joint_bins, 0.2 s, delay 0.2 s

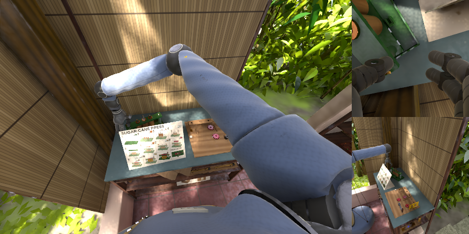R joints 94 -5 -113 77 -68 8 14, 757 225 172, 0 -1 -100, -94 35 -1, 52, tips 0 -38 177, 15 37 178, -15 37 178. Torso joints 875. Base. Head -13 46. Camera 138 -19 872, 68 -15 -72, -22 -98 0

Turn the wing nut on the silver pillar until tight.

126 122 128 117 127 131 128 88 128 128 128 128 128 128 128 128 128 129 128 128 128 128 128
